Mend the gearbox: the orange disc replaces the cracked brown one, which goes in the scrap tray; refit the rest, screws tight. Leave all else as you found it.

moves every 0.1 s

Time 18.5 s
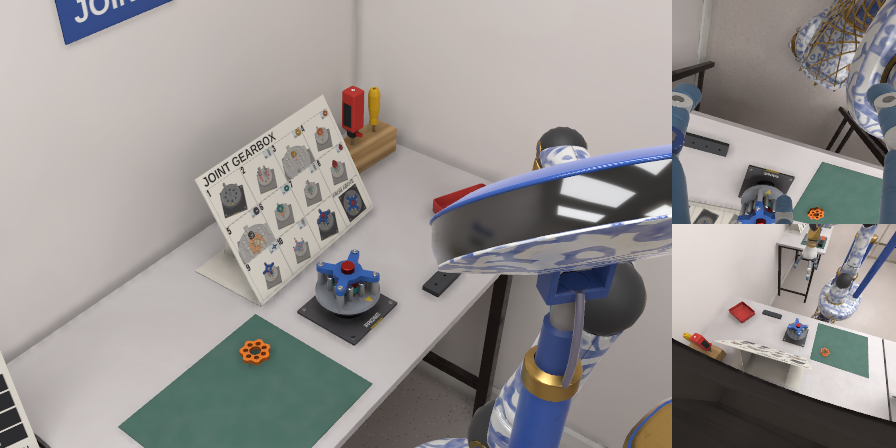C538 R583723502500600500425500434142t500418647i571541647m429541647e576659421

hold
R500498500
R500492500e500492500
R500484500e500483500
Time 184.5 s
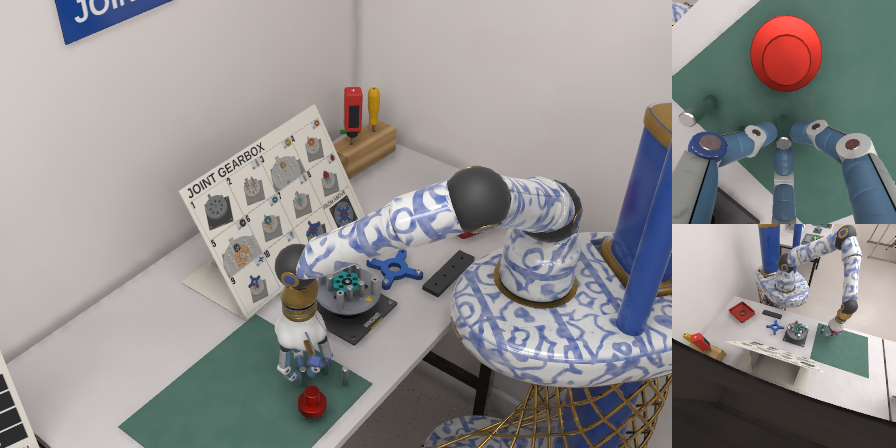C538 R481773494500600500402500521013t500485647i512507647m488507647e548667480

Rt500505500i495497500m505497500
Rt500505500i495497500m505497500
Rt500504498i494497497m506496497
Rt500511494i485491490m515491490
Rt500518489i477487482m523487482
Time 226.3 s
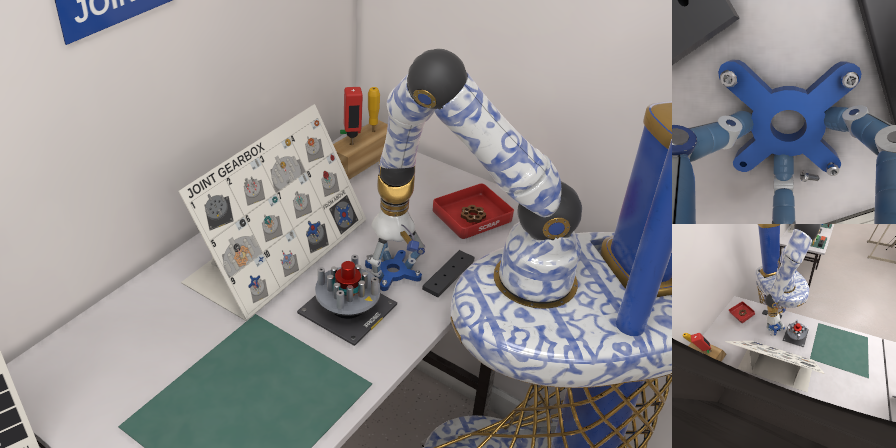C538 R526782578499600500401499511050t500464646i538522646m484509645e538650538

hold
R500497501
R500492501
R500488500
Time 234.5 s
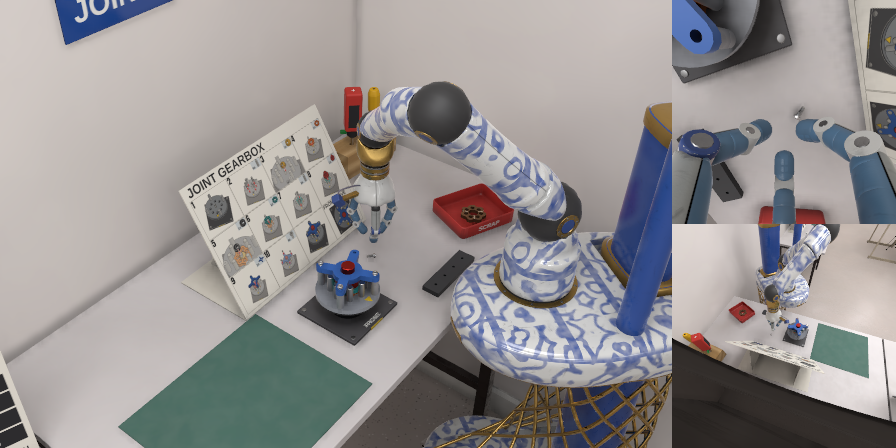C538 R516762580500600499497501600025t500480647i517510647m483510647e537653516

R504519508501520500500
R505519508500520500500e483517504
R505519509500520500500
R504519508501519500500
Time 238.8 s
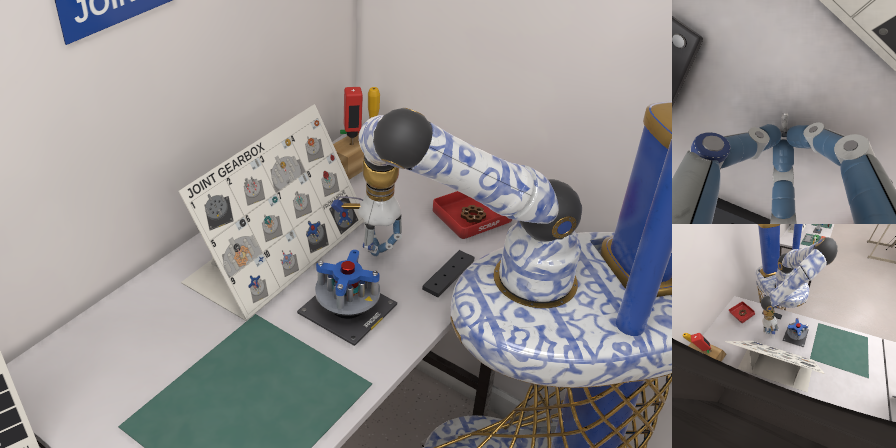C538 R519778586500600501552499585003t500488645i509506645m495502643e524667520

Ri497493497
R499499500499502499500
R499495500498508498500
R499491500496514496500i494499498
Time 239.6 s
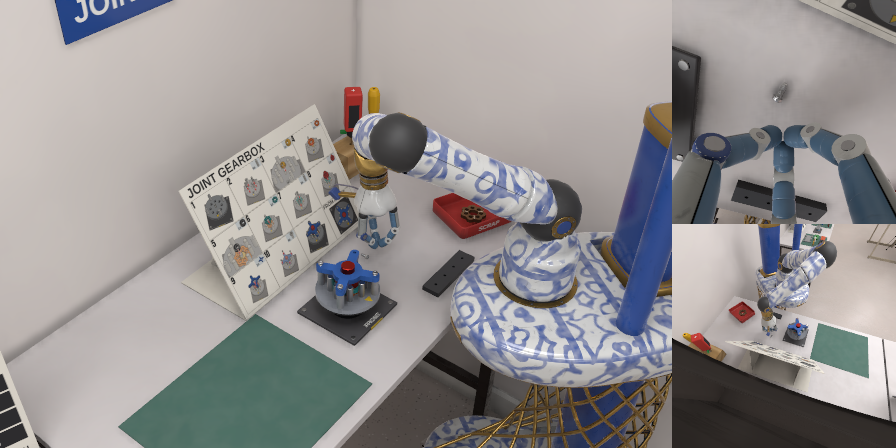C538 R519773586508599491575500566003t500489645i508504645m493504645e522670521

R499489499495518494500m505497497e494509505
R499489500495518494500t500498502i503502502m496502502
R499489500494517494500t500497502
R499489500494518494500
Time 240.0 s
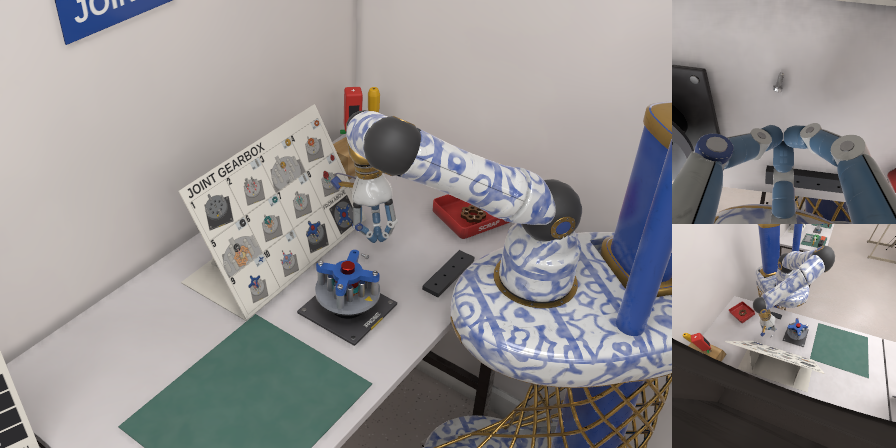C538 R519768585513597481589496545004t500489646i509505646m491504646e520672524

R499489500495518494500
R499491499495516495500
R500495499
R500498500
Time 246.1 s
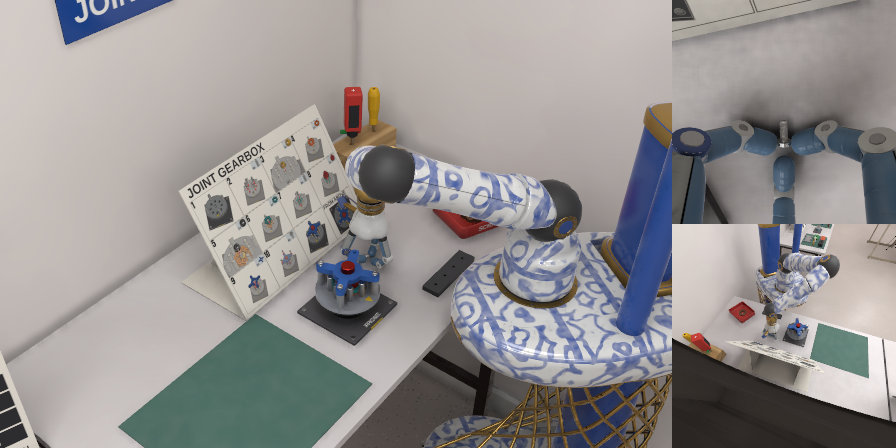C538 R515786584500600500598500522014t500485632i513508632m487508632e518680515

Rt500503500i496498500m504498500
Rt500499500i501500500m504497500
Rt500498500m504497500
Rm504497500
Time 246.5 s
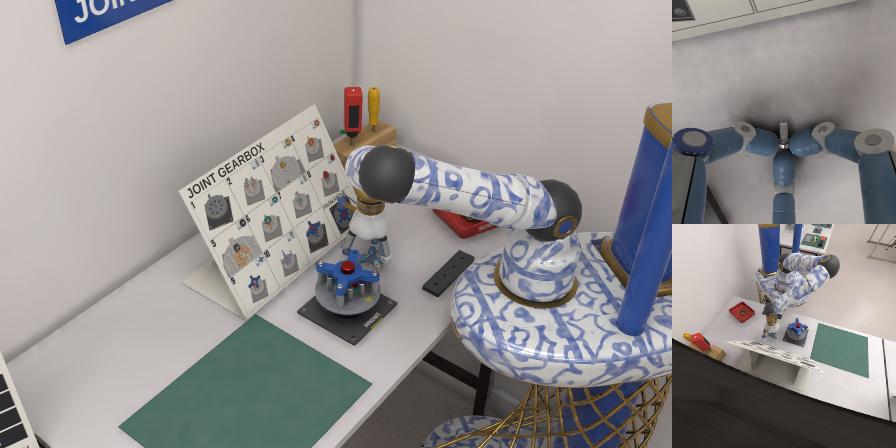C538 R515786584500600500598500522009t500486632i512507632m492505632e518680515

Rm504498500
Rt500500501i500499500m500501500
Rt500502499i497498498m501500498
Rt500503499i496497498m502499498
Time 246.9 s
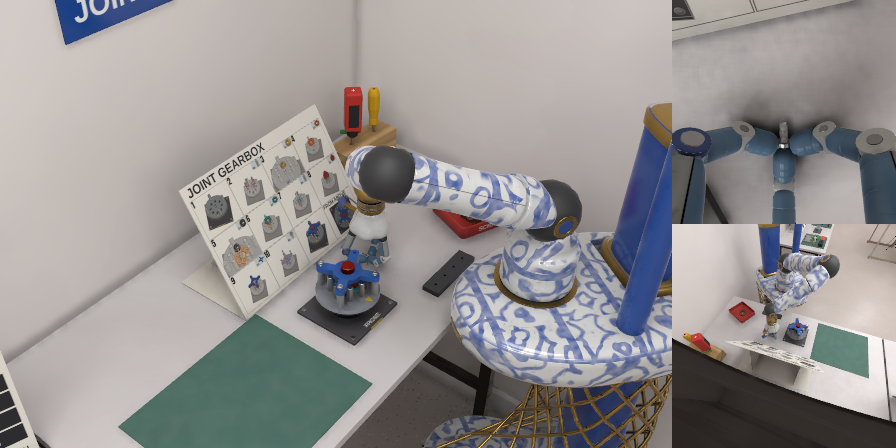C538 R515786584500600500598500522008t500486632i512507632m494504632e518680515

Rm503498498
hold
Rt500503499
Ri497497498
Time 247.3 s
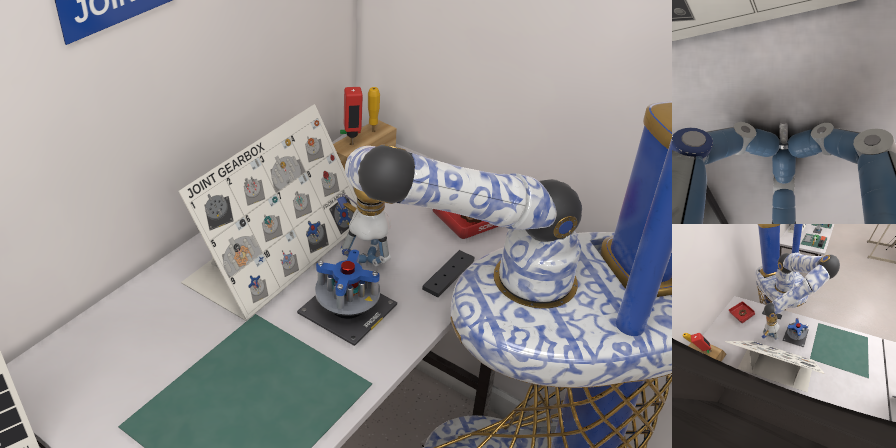C538 R514786584500600500598500522004t500487632i510507631m496502630e518680515

hold
hold
R500499500
R500497500
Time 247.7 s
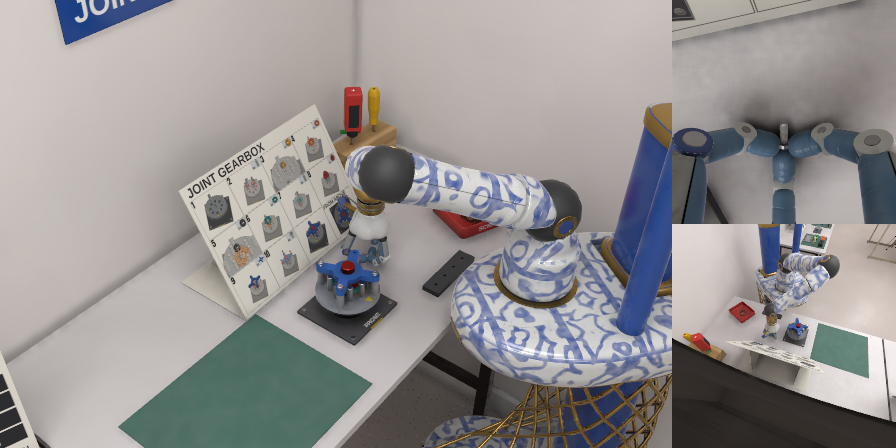C538 R514786584500600500598500522004t500487632i510507631m496502630e518680515

R500495500
R501494500
R500494500t500502499i498497499
R500494500t500501500i499498500m500500501
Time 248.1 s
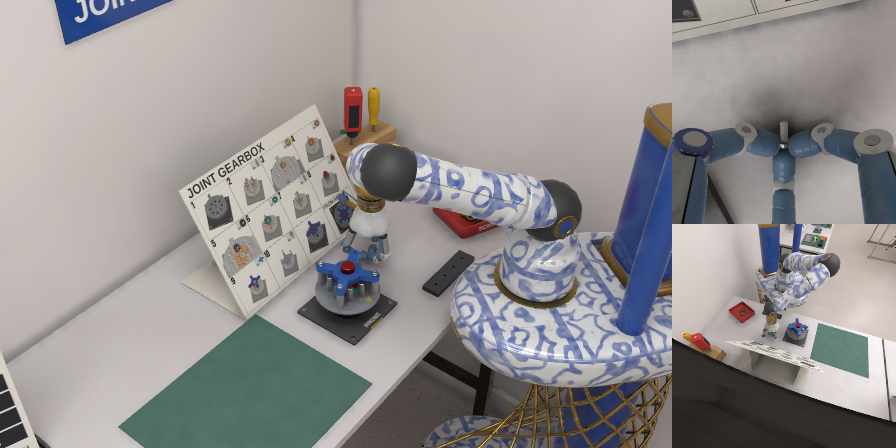C538 R515784584500600500598500521004t500487632i510507632m496502630e519679514

hold
R500498501i498497499
Rt500502499
hold
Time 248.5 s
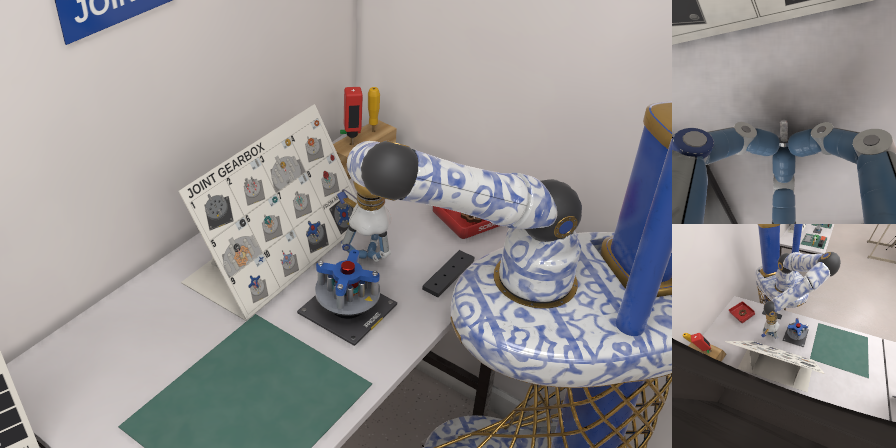C538 R514783584500600500598500521004t500487632i511507633m496502631e519678514

R500499500500501500500
R501499499499507500500
R501498499497514499500
R501497500496517499500
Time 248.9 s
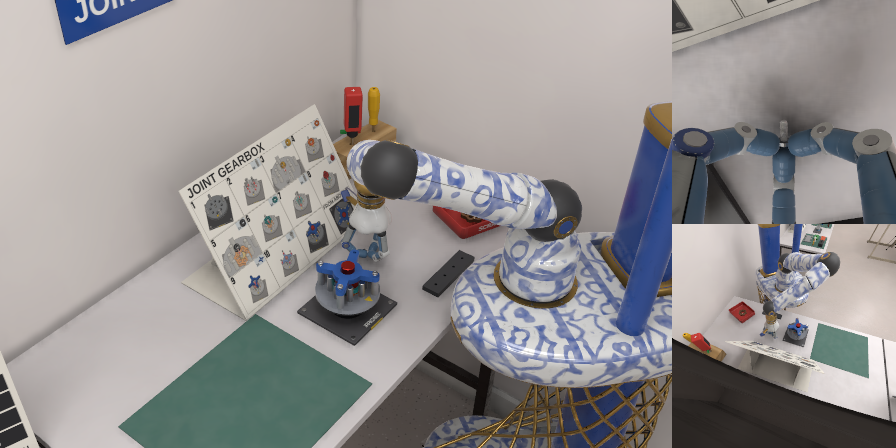C538 R515782583501600497600500508004t500487632i511507633m496502631e519678515

R501497500497517499500e498502503
R501497500497517500500
R500497500497517500500
R500497500496518500500t500503499i497497498
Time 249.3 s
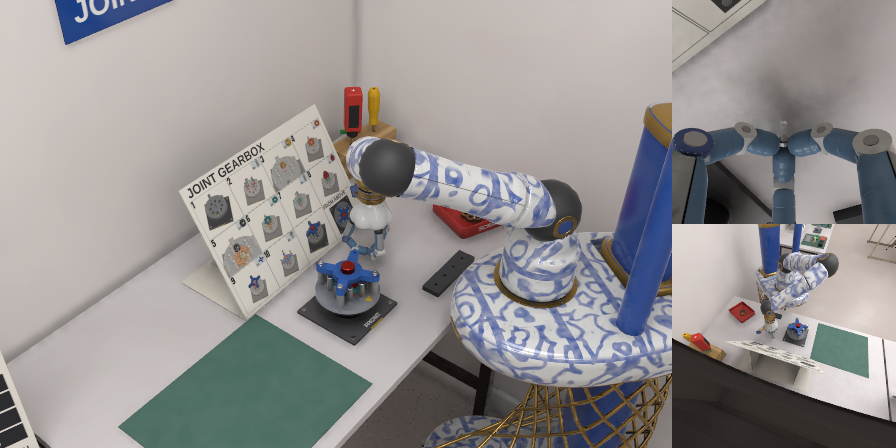C538 R515781583500600493599499484004t500487632i511507633m496502631e518678517

R501497499496518499500e498503504
R501497499496517499500m501499499
R501497500497517499500
R501497500497517500500i497496497
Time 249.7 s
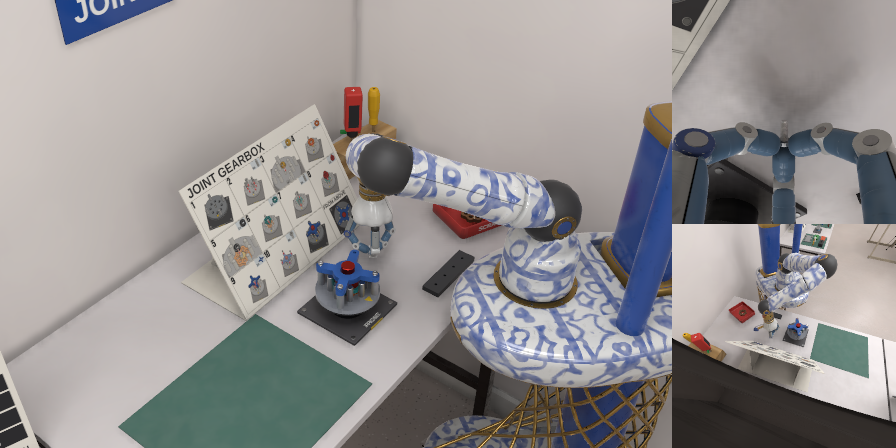C538 R515780583499599488591496459004t500488633i510507633m496502631e518679518

R502497500497517500500t500503498
R502497500497517499500m502499499
R501497500497517499500e499500504
R501497499496517500500
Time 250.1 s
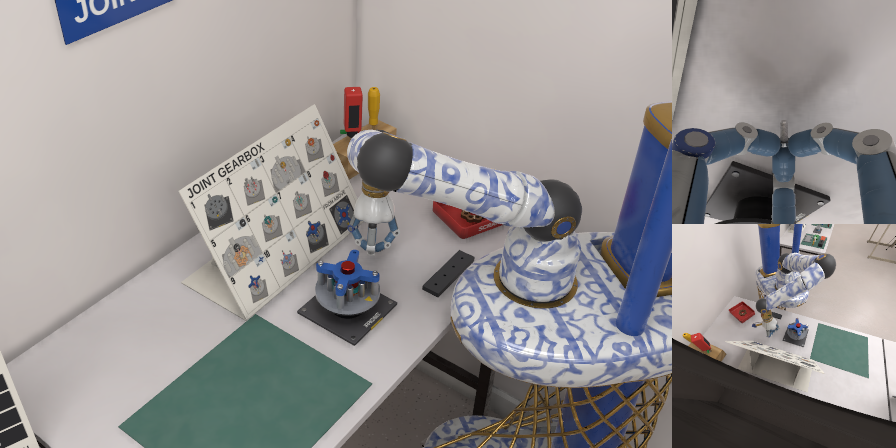C538 R516779583496599484579494438003t500488633i510507633m497502631e518678520

R501497499496517500500
R501497500497518499500i496496497e499501503
R501497500497516499500
R500498500498510500500i496495497
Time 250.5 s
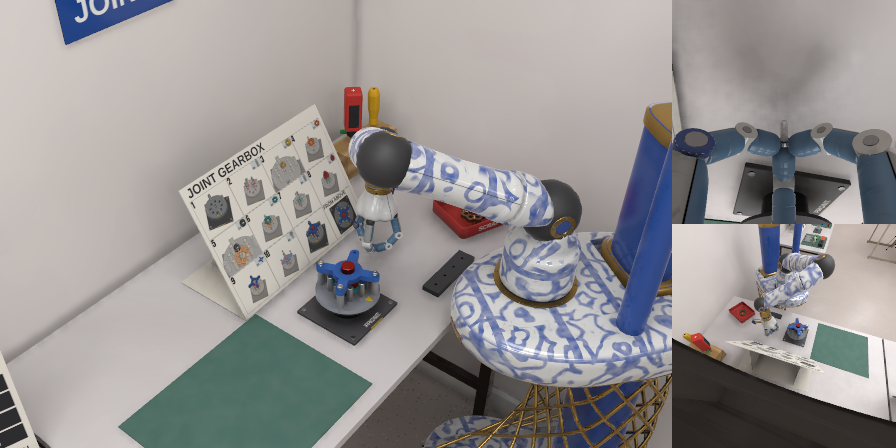C538 R516778582493598481562490422003t500488633i510507633m497502631e517678522

R500499500
hold
hold
R500490500494500502500
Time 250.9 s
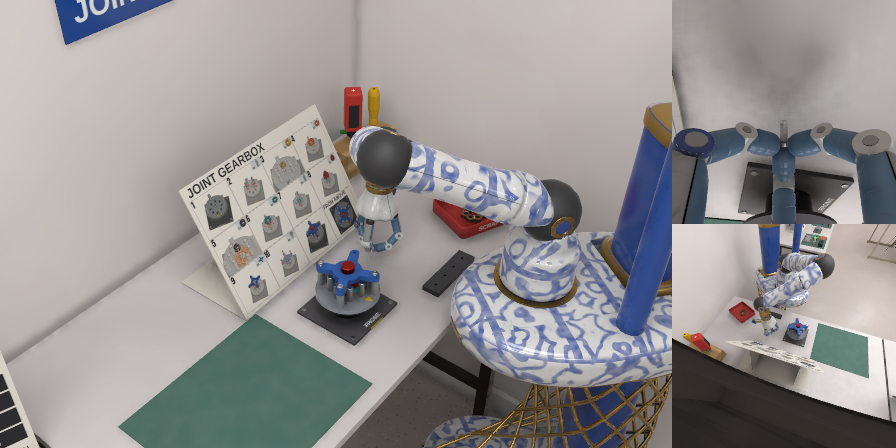C538 R516777582492598480561489421003t500488633i510507633m497502631e517678522

R500480499488500505500i497496497m501500499
R499473500484500507500i498496498
R499472498482500508500t500502499m500501500e507486534
R497473495481500508500i498497498
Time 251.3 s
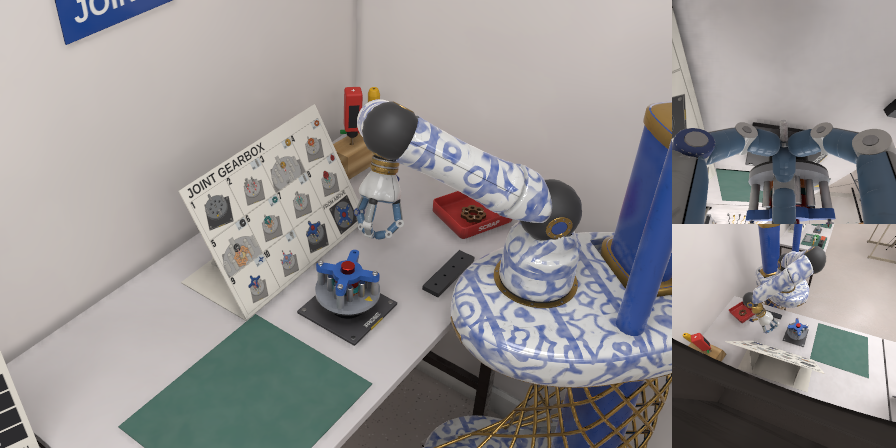C538 R516766581482589459562478425003t500488633i510507633m497502631e520671534

R496476493481500508500
R496479491482500507500
R495482488481500507500i498497498
R494485485481500508500
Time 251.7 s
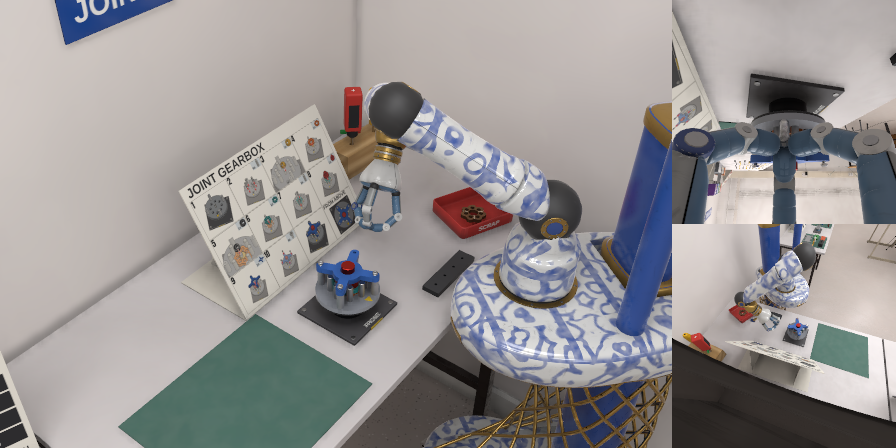C538 R513757576474574438565466432004t500487633i511507633m497502631e523668545

R493487484481500508500e511492528
R492487482481501508500e516487530
R492487481481501508500e518488531
R492489481482500508500e516492529
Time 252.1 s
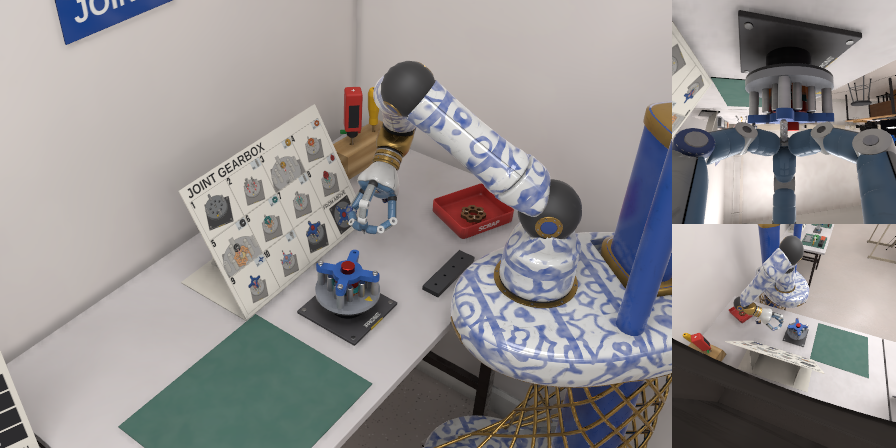C538 R510751568467551421569457442004t500487633i511507633m497502631e528664556

R492490481482500508500e514497529
R492495482482500508500e510504529
R493500483482500507500e505512528
R494505485483500507500e502518528
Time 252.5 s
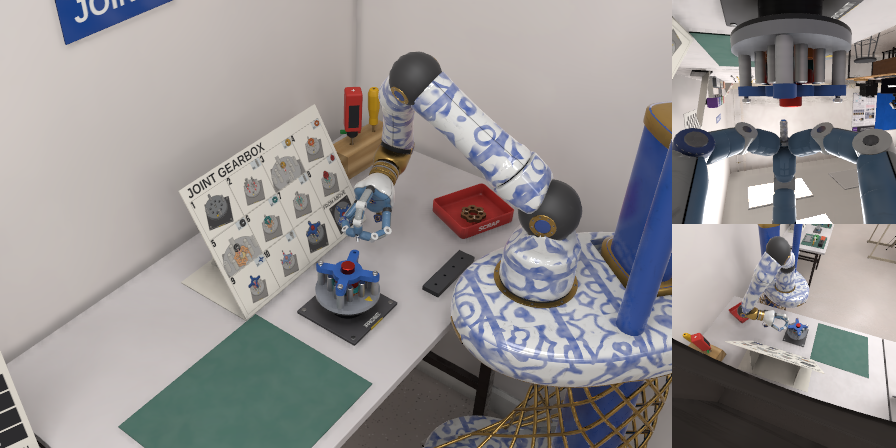C538 R507749560463526411575451455004t500487633i511507633m497502631e532665568

R495507487484501507500e501520527
R497505493490501504500e501514518
hold
hold
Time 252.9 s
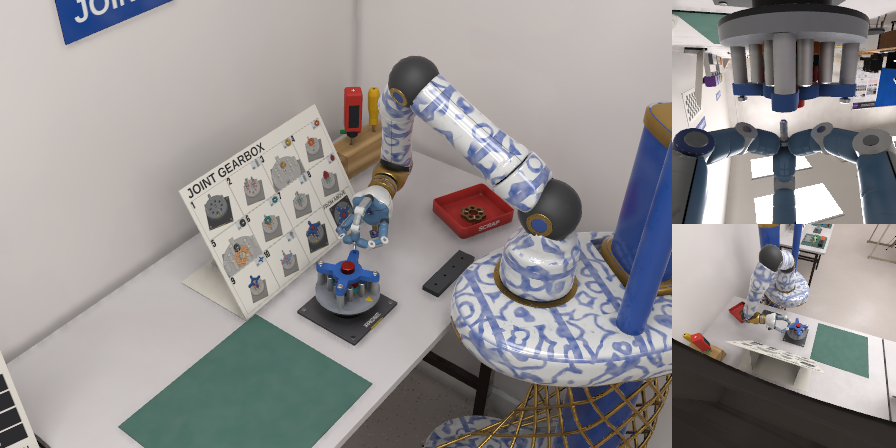C538 R505750558462514409577450460004t500487633i511507633m497502631e533671575

hold
R500502499
R500504499e504501506
R501505499e506501509
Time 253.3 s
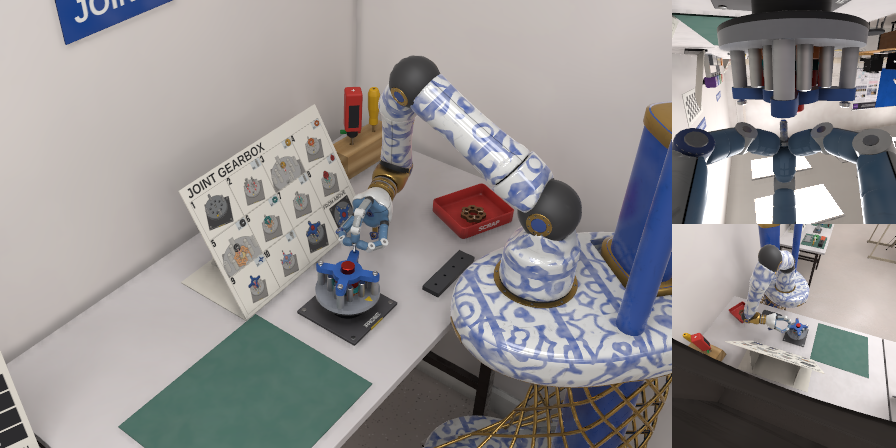C538 R505752557461514409577450460004t500487633i511507633m497502631e533671576

R501504501e505501508
R500503500e502501504
hold
hold
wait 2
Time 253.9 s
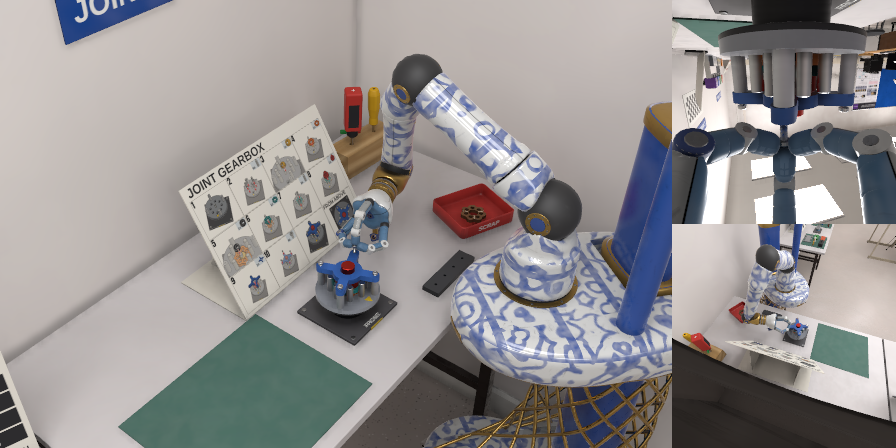C538 R506753557461514409577450460004t500487633i511507633m497502631e535672578

R501501501e505499506
R501502501e507500508
R500503501e506501507
R500503500e503502505
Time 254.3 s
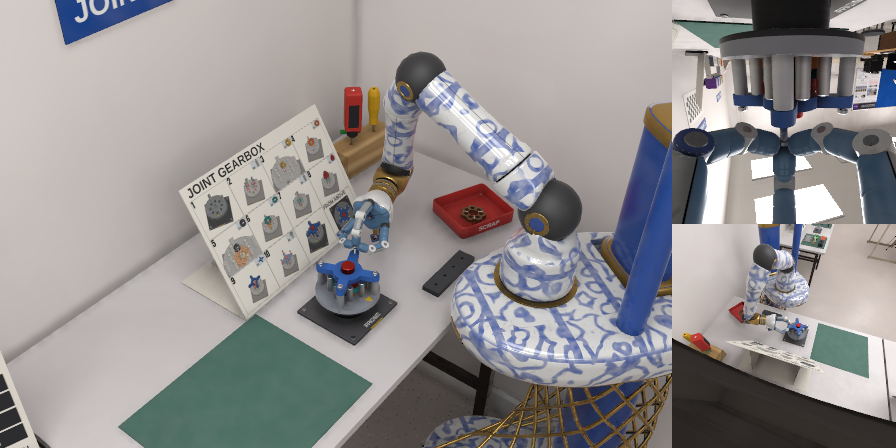C538 R506754558461514409577450460004t500487633i511507633m497502631e537672581

R500503500
R500502500
hold
hold
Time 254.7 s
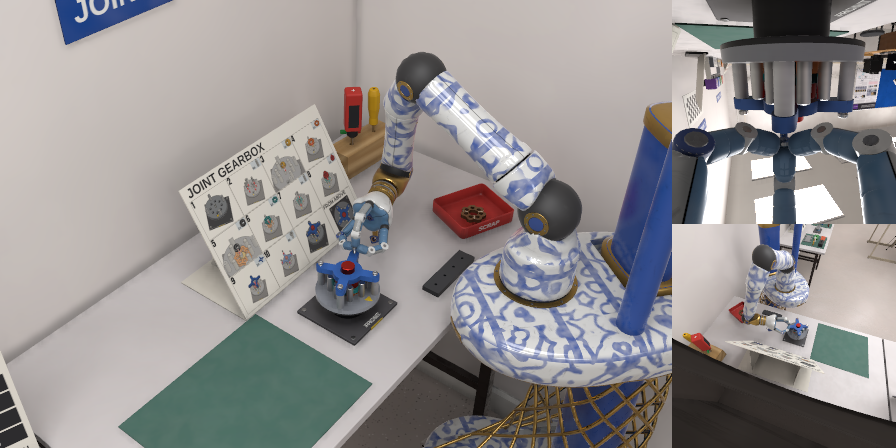C538 R506754558461514409577450460004t500487633i511507633m497502631e537672581

hold
Rt500501499i499498499m499500500
Ri500499500m499500500
Rt500499500i501500500
Rt500499500i501501500m499501500
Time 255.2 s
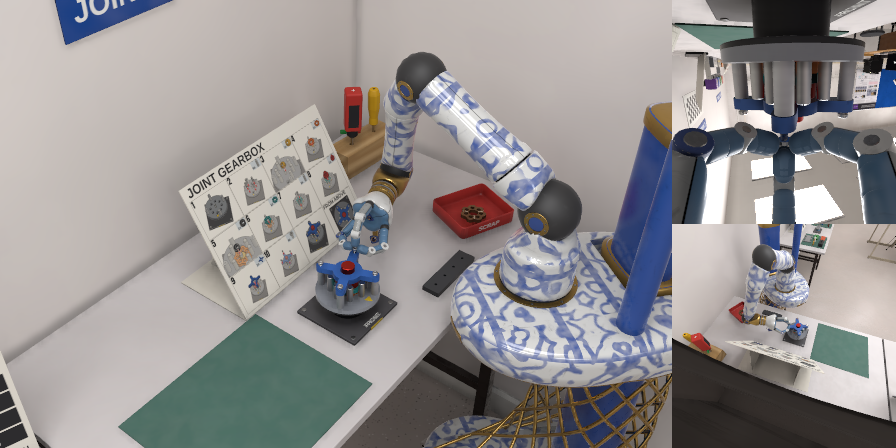C538 R506754558461514409577450460005t500487633i511507633m496502631e537672581

Rt500498500i502501500m498501500
Rt500497500i502501500m498502500
Rt500494500i505503500m493504501
Rt500494500i505503500m489506501
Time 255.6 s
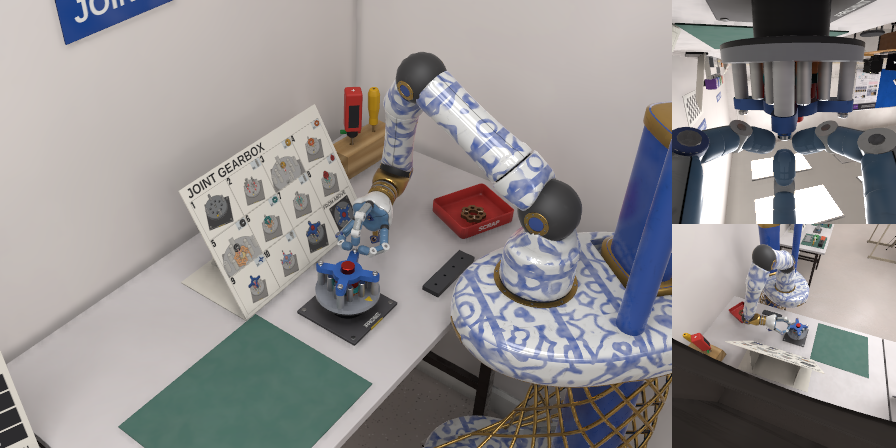C538 R506754558461514409577450460014t500482633i514509633m492505631e537672581

Ri504502499m490506501
Rt500499499m493504501
hold
hold
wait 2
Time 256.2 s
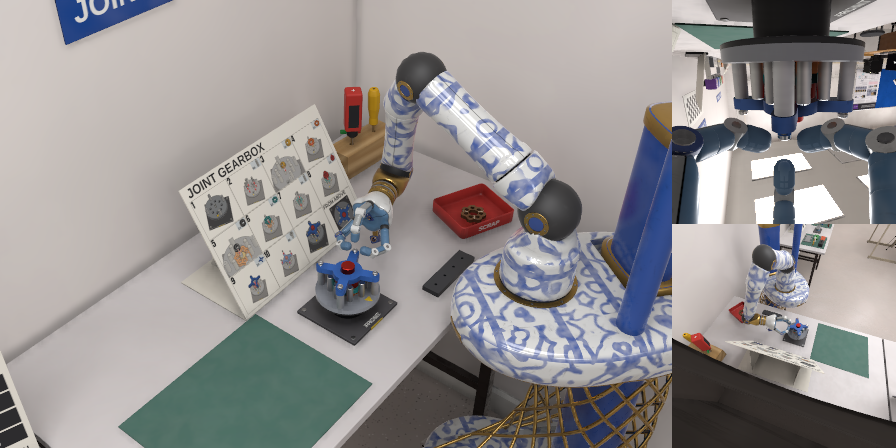C538 R506754558461514409577450460024t500480632i517510632m483510632e537672581

R502495503
R503489506t500497500i503501500m497502500
R503485508504498501500t500491500i507504500m492504500
R503484509508495501500t500488500i510505500m489506500
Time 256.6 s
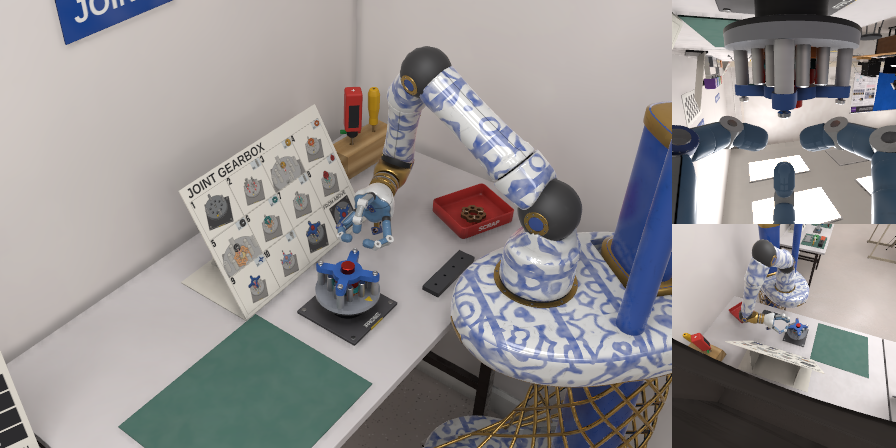C538 R507750560463517409578452459033t500475632i521512632m479512632e538669581

R504484510512492502500
R504485511514491502500
R505486512516491502500
R507486513516490502500i501501500
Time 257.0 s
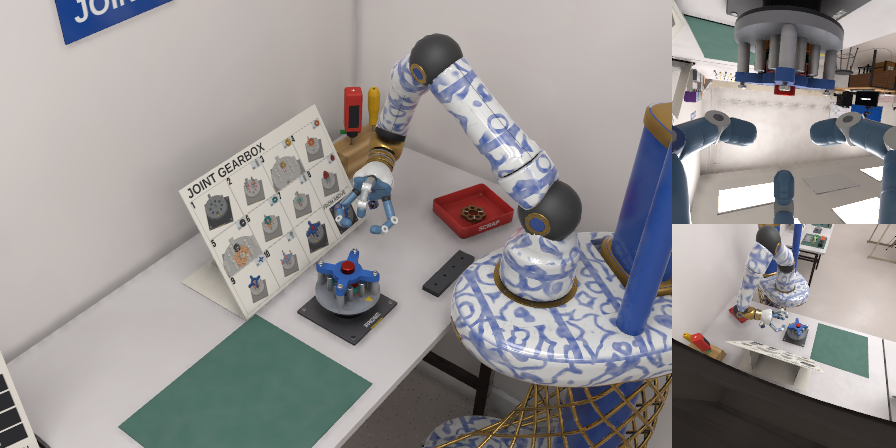C538 R509744565473536410584463460048t500468632i527515632m472516632e542660575

R509487515517490502500
R509488517516490502500
R510489518516490502500
R510490518516490502500
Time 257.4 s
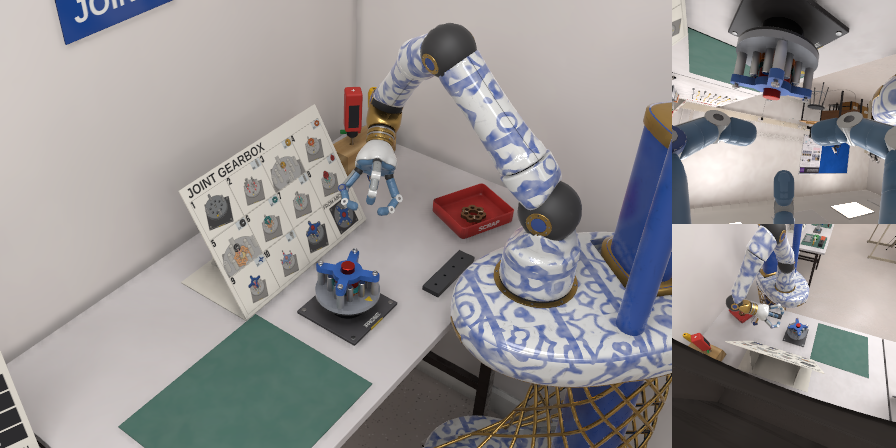C538 R514740573484555418590474465049t500468632i528516632m472516632e546652569

R511491517517490502500
R510492516517490502500
R510491516517490502500
R510491516517490502500
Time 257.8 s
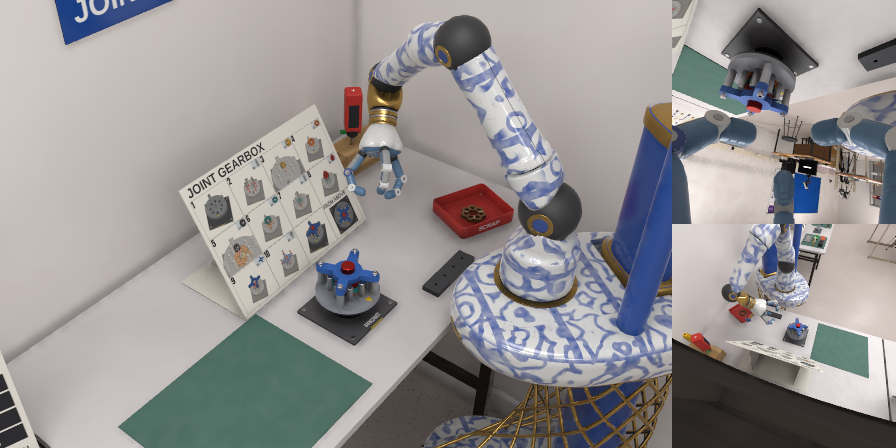C538 R518737580492573432595485473049t500468632i528516632m472516632e551646563

R510491516516490502500
R510492516516490502500
R510492516516490501500
R510492515517490501500
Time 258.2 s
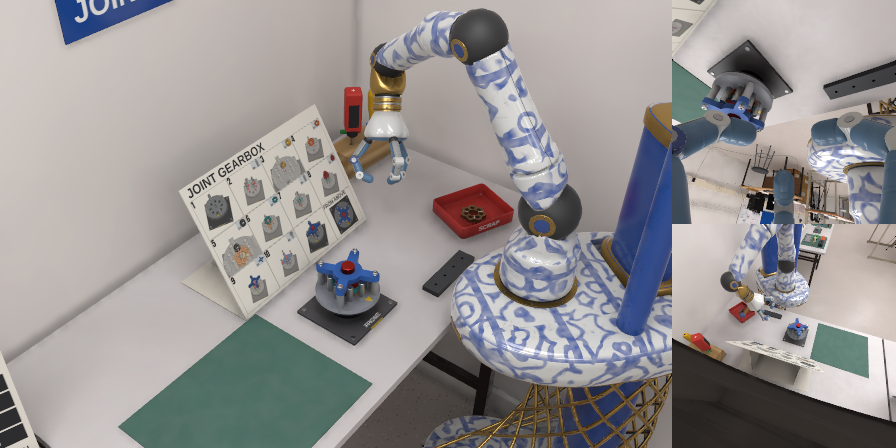C538 R523734587499587450598492484049t500468632i528516632m472516632e557641557

R510492515517491502500
R511492515517491502500
R511492516517490502500
R511491516517490502500
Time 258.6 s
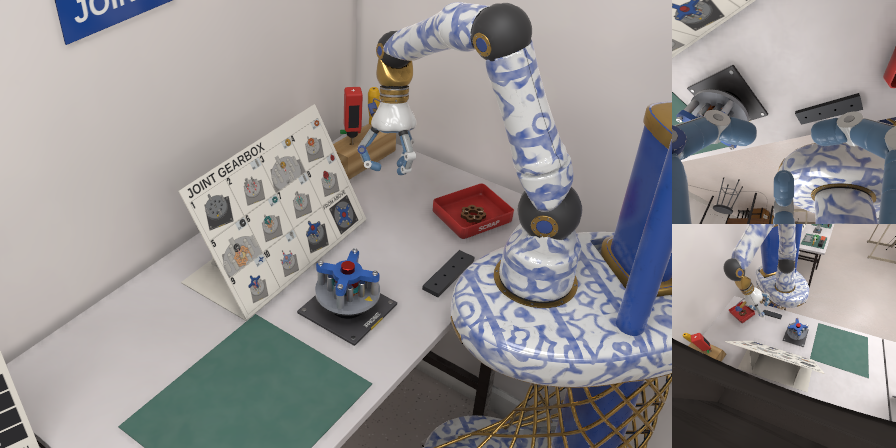C538 R527731594501596472600498496049t500468632i528516632m472516632e564636551

R511492515517490501500
R510492515516490501500
R509493514515491502500
R509494513514489502500
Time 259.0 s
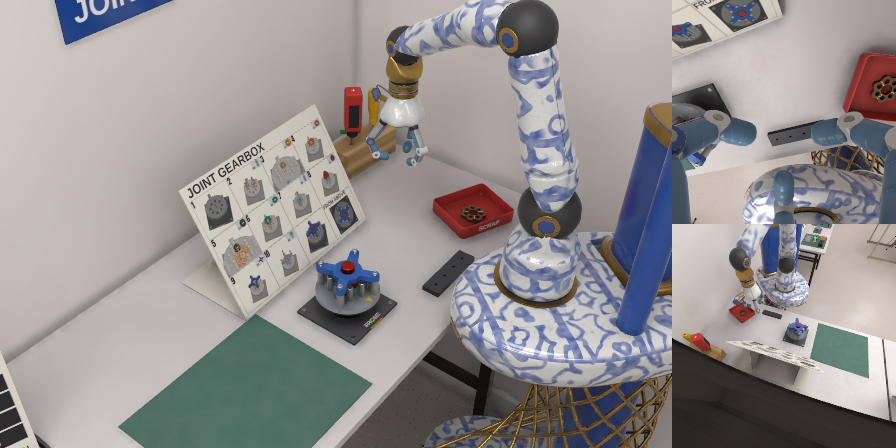C538 R532728601500600495600501510049t500468632i528516632m472516632e574632546

R506496508509473502500
R502498503504456501500
R500500500501446500500
R500500500500444500500
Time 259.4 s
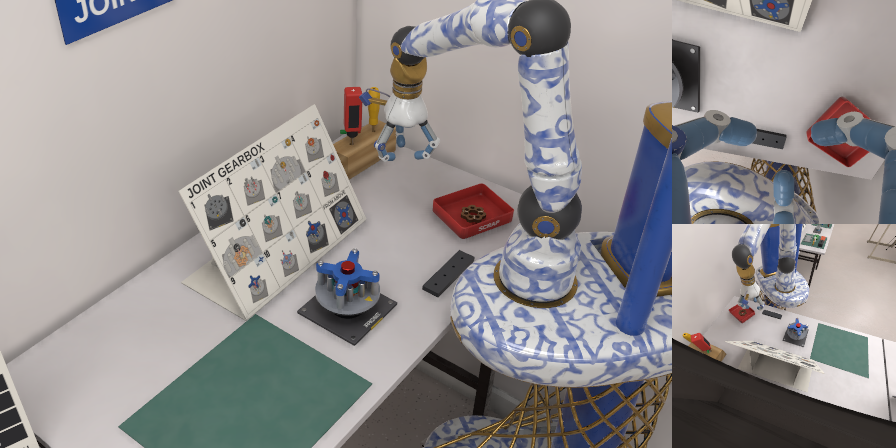C538 R533728603500600501575500566049t500468632i528516632m472516632e578631544

R500500500499444500500
R500500500499444500500
R500500500500445500500
R500500500500445500500
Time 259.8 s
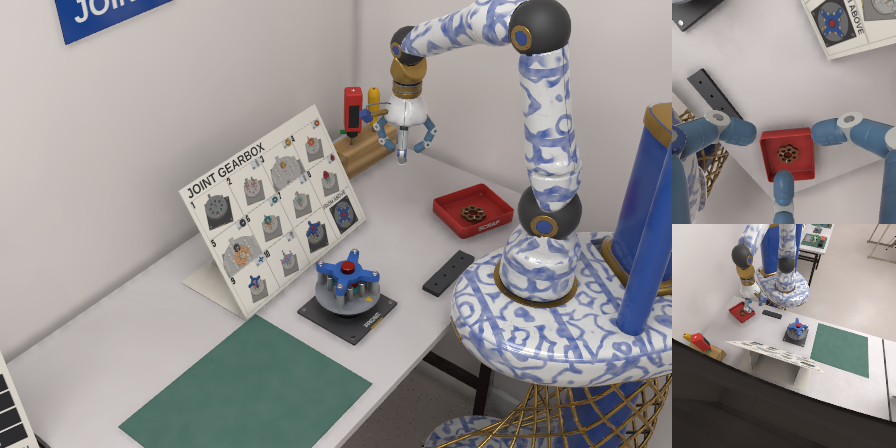C538 R533728603500600500504500600049t500468632i528516632m472516632e578631545

R500500500500444500500
R500500500499445501500
R500500500499445501500
R500500500500448500500
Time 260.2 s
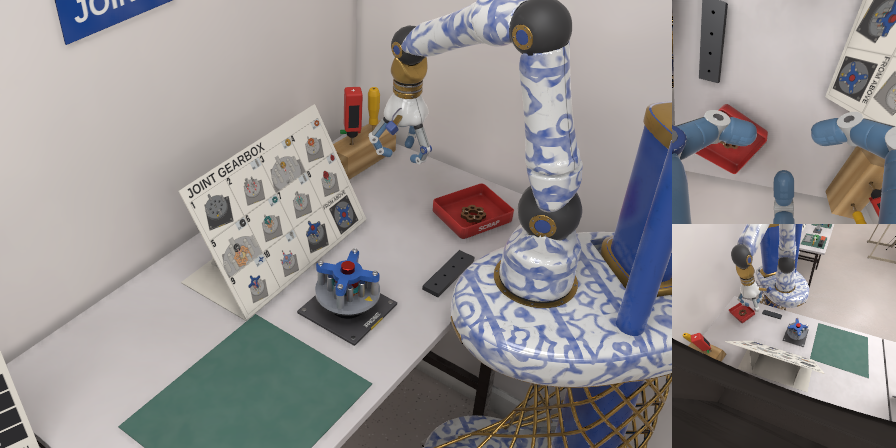C538 R533728603500600500432500573049t500468632i528516632m472516632e578631545

R500500500500466500500
R500499500500487500500
hold
R500500500
Rt500500501m500500501
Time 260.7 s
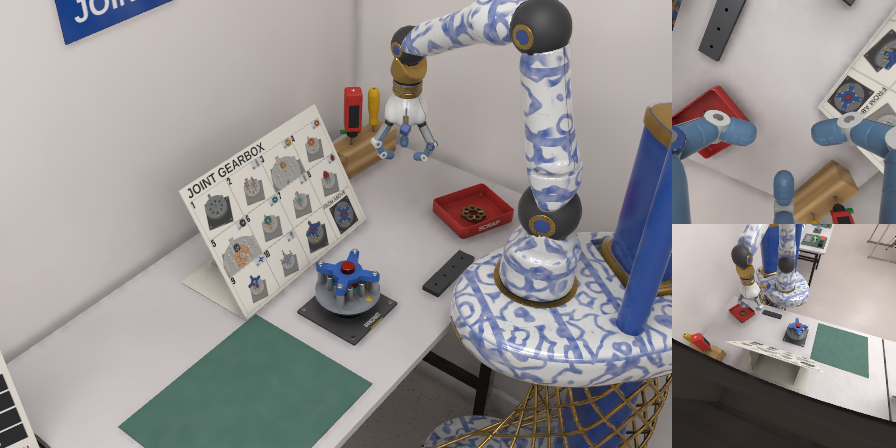C538 R533728603500600500418500557049t500468632i528516632m472516632e579631545

Rt500495506i505503506m495503506
Rt500481513i518511513m482511513
Rt500462515i529517515m471517515
Rt500460509i534519509m466519509
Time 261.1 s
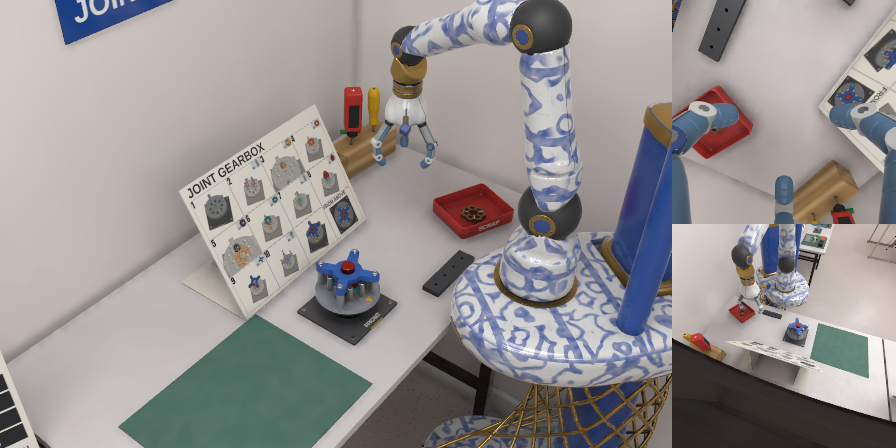C538 R533728603500600500418500558099t500441648i549529647m451529647e579631545

Rt500471502
Rt500484498i516509498m484509498
Ri508505499
hold
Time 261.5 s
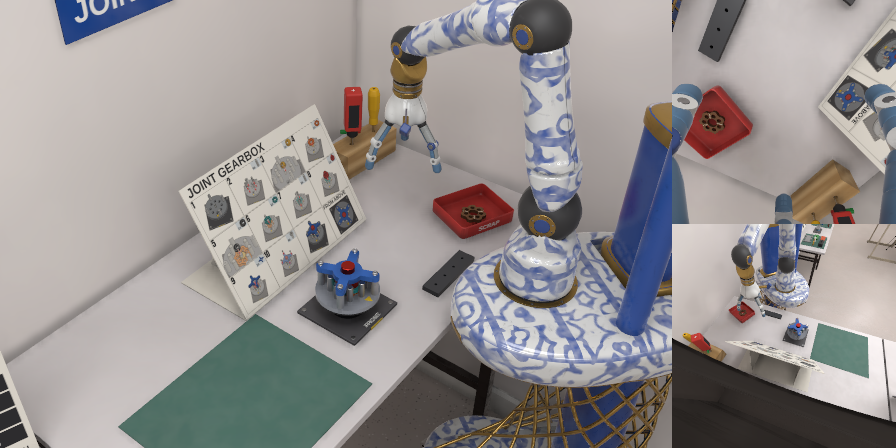C538 R533728603500600500418500558142t500419647i571541647m430540647e579631545

hold
R500505509501496499500t500506500i497498500m503499500
R501511519501492497500t500514500i492495500m508496500
R501517531502488495500i490494500m511494500
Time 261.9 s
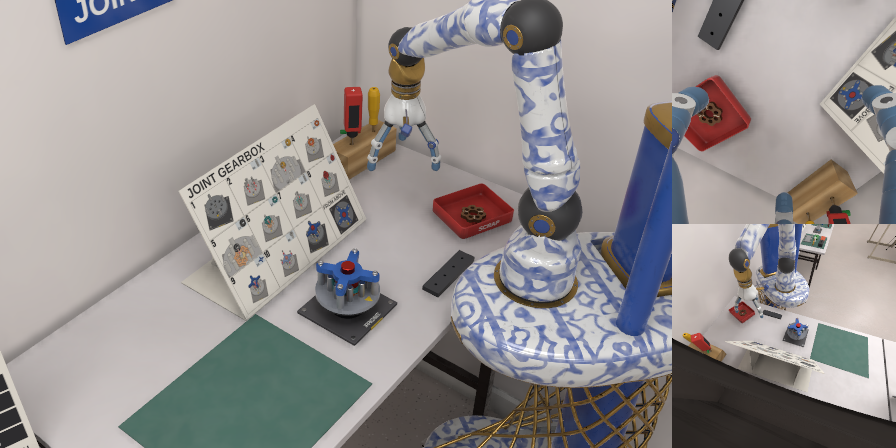C538 R533731608503600501414502551134t500427647i566538647m435538647e575632548

R502520538502486494500t500510500i491495500m510494500
R501522541503484493500t500506500i491495500m510494500
R499521542503483493500i491495499m510494500
R495520541504483493500t500504500i491495500m510494500
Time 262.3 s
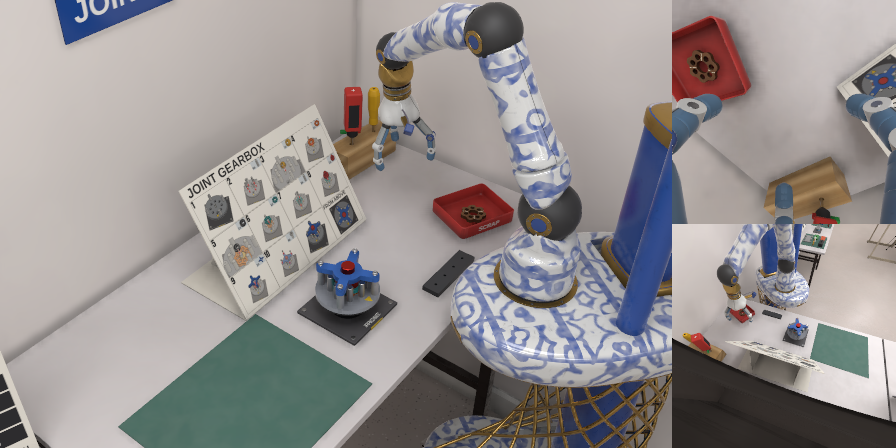C538 R533739625512599505405510531110t500436647i555532647m447531647e563638558

R489517540504483494500t500505500i491495500m510494500
R482514538504483494500t500507500i490494500m504498500
R476511537504483493500t500508500m504498500
R470509535504483493500t500508500i496498500m503498500
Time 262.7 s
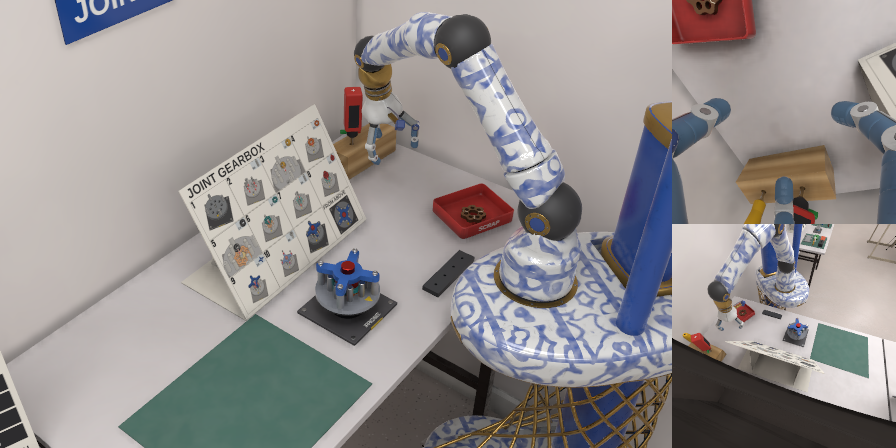C538 R526745641520597513402519508092t500444647i545526647m454527647e552648568

R466507534504483494500t500505500i499500500m501500500
R464506533503484494500t500498500i496498500m504497500
R463506534503484494500t500498500i499499500m502499500
R466509532503484494500t500503500
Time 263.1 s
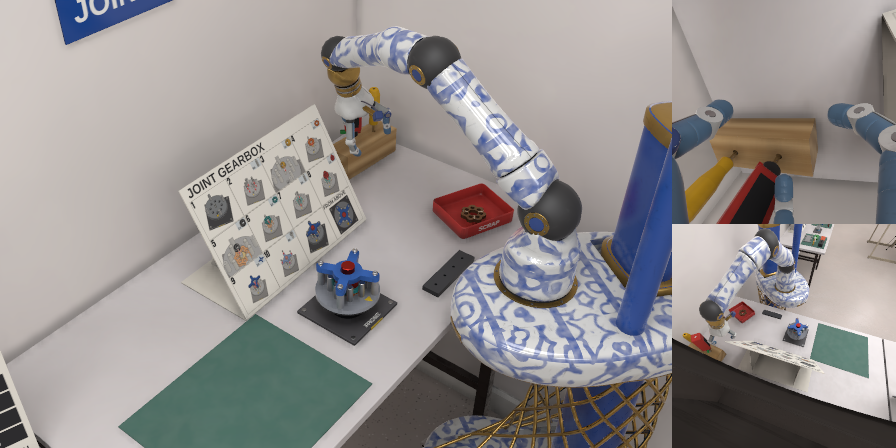C538 R511747655525594521405528486087t500444647i543525647m457525647e542662577

R470512530504485495500
R479516524503491497500t500505500
R487519519t500501500i497498500m504498500
R492519515t500501500i501500500m499500500
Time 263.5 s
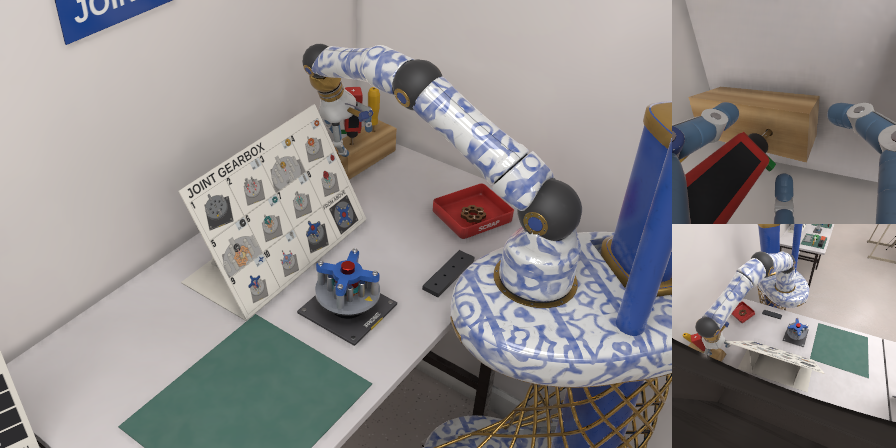C538 R504754665527593526408533477083t500449647i542524647m458524647e536678585

R495516512501499501500m499500500
R497510507m498501500
Ri501501500
hold
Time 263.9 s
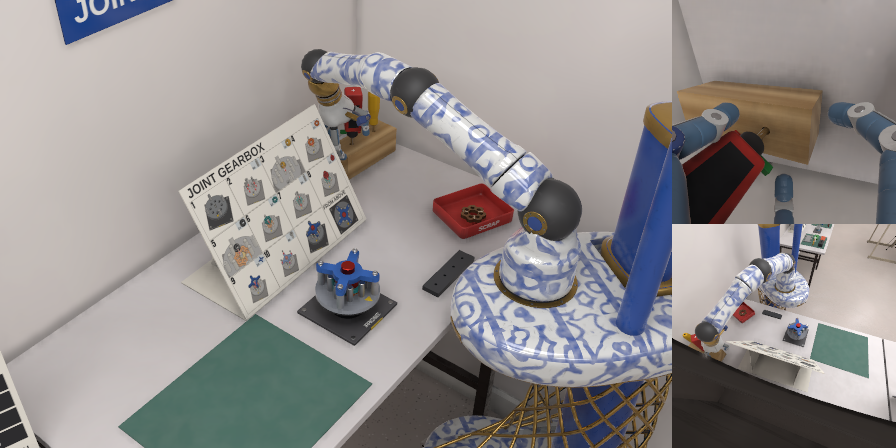C538 R503758667526593527408532476084t500450647i543525647m457525647e535683587

hold
hold
R504498499
R508497499
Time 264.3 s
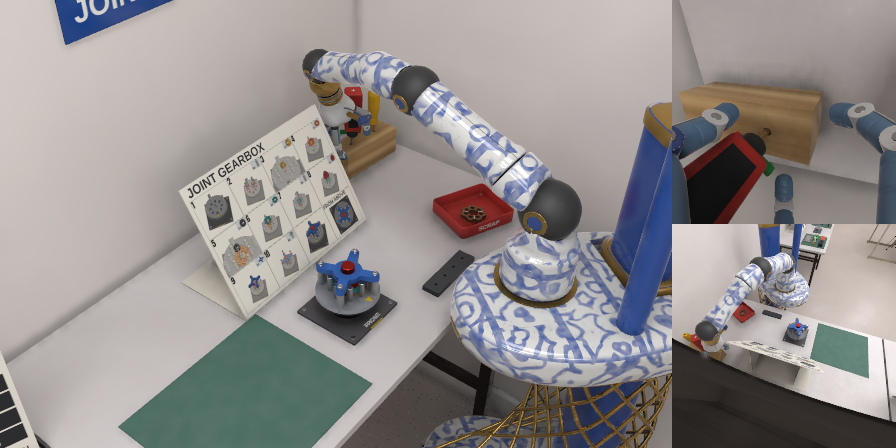C538 R504757667526593527408532476084t500450647i543525647m457525647e535682587

R510497500
R509499501
R509500501
R509500500
